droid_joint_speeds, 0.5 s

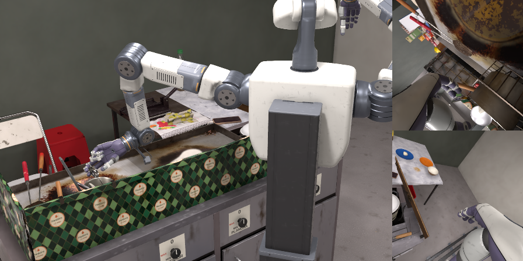R joints 109 20 -70 72 -111 97 -132, 642 -82 800, 0 0 -100, 100 0 0, 96, tips 15 -12 123, 21 106 124, 4 106 125, -13 107 122, -28 104 102. L joints 8 107 -82 104 55 -85 64, -30 691 425, -99 5 -9, -8 -93 36, 57, tips 15 -11 125, 24 -83 126, 6 -83 126, -10 -40 66, -22 -39 60. Torso joints 835. Base. Camera -1330 -143 1236, 86 30 -41, 31 -95 -4

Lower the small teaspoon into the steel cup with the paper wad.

[0.00, 0.00, 0.00, 0.00, 0.00, 0.00, 0.00, 0.00, 0.000, 0.000, 0.000, 0.000, 0.000, 0.000, 0.000, 0.000, 0.000, 0.000, 0.000, 0.000, 0.000, 0.000, 0.000, 0.07, -0.03, 0.22, -0.10, 0.05, -0.20, -0.22, 0.32, 0.000, 0.000, 0.000, 0.000, 0.000, 0.000, 0.000, 0.000, 0.000, 0.000, 0.000, 0.000, 0.000, 0.000, 0.000, 0.000, 0.000, 0.000, 0.000]
